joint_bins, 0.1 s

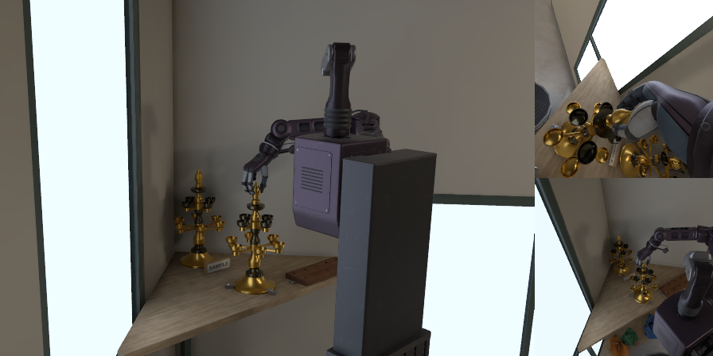R joints 106 54 -106 106 120 -55 -39, 459 -123 315, 0 -2 -100, 16 99 -1, 22, tips 11 22 104, 20 56 105, 5 57 105, -8 34 53, -18 33 48. Torso joints 805. Base. Camera -804 1033 704, 71 -68 -20, -69 -73 2

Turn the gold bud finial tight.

138 128 118 141 94 135 188 21 128 128 128 128 128 128 128 128 128 128 128 127 128 128 128 128 128 128 128
